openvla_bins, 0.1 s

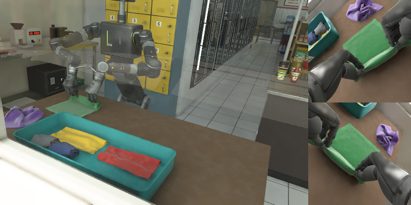R -511 -53 1609, 12 82 57, -34 57 -75, 0, tips 16 39 125, 21 51 126, 2 48 124, -13 47 122, -28 49 109. L -383 -18 1547, -3 77 63, 59 -50 64, 0, tips 15 -37 125, 21 -51 126, 8 -49 125, -12 -47 122, -27 -49 110. Base. Camera 1463, 9 -92 -38

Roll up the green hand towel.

127 129 127 132 129 126 0 128 128 128 128 128 128 128 128 128 128 128 128 128 128 128 127 129 126 132 129 126 0 128 128 128 128 128 128 128 128 128 128 128 128 128 128 128 128 128 128
